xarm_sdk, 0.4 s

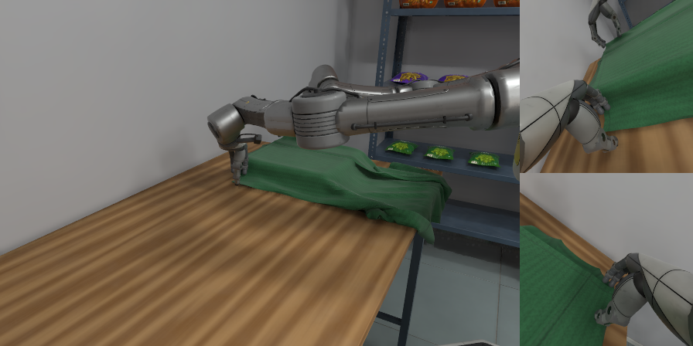R 823 -147 90, 3 0 -100, 100 6 3, 56, tips 13 15 134, 25 87 135, 6 87 135, -11 88 131. L 815 159 32, 4 -8 -100, -47 88 -9, 54, tips 13 -16 134, 25 -86 135, 6 -86 135, -11 -87 131. Base. Camera 119 1051 475, 53 -76 -36, -82 -57 0
right.set_servo_cartesian([823.4, -147.3, 90.5, 178.0, 0.0, 93.6])
right.set_gripper_position(459)
right.move_thumb(12.7, 15.0, 134.1)
right.move_index(24.9, 87.2, 135.4)
right.move_middle(6.4, 87.3, 135.3)
right.move_ring(-11.4, 87.9, 131.1)
left.set_servo_cartesian([815.2, 159.5, 32.0, -174.9, 0.1, -151.6])
left.set_gripper_position(440)
left.move_thumb(12.9, -16.1, 133.9)
left.move_index(25.0, -86.2, 135.3)
left.move_middle(6.4, -85.8, 135.4)
left.move_ring(-11.4, -86.8, 131.4)
base.move(0.0, 0.0, 0.0)

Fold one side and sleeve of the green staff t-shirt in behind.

right.set_servo_cartesian([823.9, -147.5, 85.5, 178.0, 0.0, 93.6])
right.set_gripper_position(458)
right.move_thumb(12.9, 14.8, 134.1)
right.move_index(24.9, 86.7, 136.1)
right.move_middle(6.3, 87.9, 135.3)
right.move_ring(-11.4, 87.6, 131.1)
left.set_servo_cartesian([814.3, 159.7, 26.2, -175.7, -0.1, -151.8])
left.set_gripper_position(443)
left.move_thumb(13.1, -15.9, 134.0)
left.move_index(25.0, -86.6, 135.3)
left.move_middle(6.5, -85.1, 135.4)
left.move_ring(-11.4, -86.6, 131.4)
base.move(0.3, 0.0, 0.0)
